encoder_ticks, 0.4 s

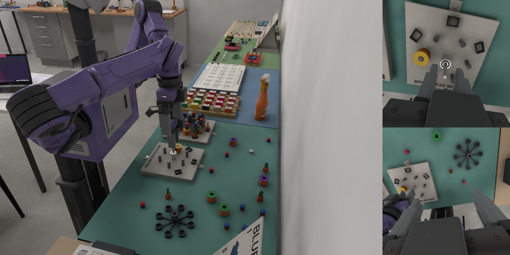R joints 144 41 70 110 -9 -115 101, 389 -130 309, 0 0 -100, 0 -100 0, 94. L joints 162 1 40 129 -9 -45 66, 326 48 105, 1 0 -100, 0 -100 0, 32. Torso joints 786. Base. Camera 638 -798 732, -23 82 -53, 96 27 -1
3686,2515,2840,3295,1942,736,3195,94,3887,2059,2507,3518,1947,1539,2802,32,786,0,0,2048

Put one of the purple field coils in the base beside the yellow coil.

3687,2515,2840,3295,1942,736,3196,94,3774,2046,2455,3328,1899,1480,2731,32,786,0,0,2048
